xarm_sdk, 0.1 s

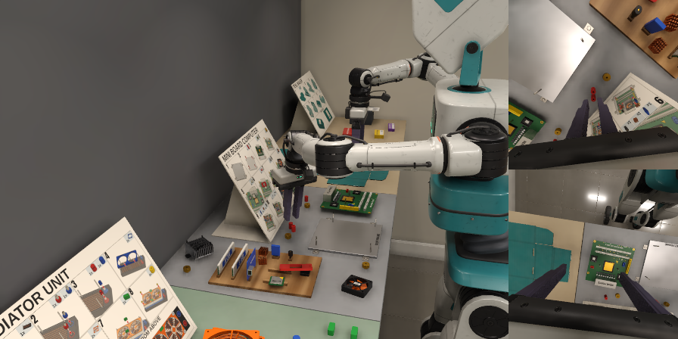R 370 -310 168, 0 0 -100, 0 100 0, 128. L 534 -16 48, 12 -13 -98, 71 71 -1, 21. Base. Camera 200 1303 722, 30 -88 -36, -95 -31 -3
right.set_servo_cartesian([369.7, -309.7, 168.2, 180.0, 0.0, 180.0])
right.set_gripper_position(850)
left.set_servo_cartesian([533.6, -16.2, 47.7, -179.7, 10.2, 135.2])
left.set_gripper_position(140)
base.move(0.0, 0.0, 0.0)

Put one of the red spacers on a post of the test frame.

left.set_servo_cartesian([533.8, -15.8, 44.3, -179.7, 10.2, 135.2])
